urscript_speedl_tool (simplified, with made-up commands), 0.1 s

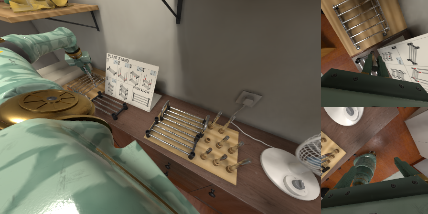R 433 327 -123, -1 100 0, 56 0 -83, 110. L -469 364 626, -10 96 26, 93 0 36, 15. Base. Head 46 49. Camera 1379, 0 75 66, 100 0 0

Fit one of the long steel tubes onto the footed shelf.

right: speedl(in_tool([0.000, 0.000, 0.000, 0.00, 0.00, 0.00]), a=5)
right: rq_move(0)
left: speedl(in_tool([0.000, 0.000, 0.000, 0.00, 0.00, 0.00]), a=5)
left: rq_move(255)
set_base([0.000, 0.000, 0.00])
set_head([0.00, 0.00])
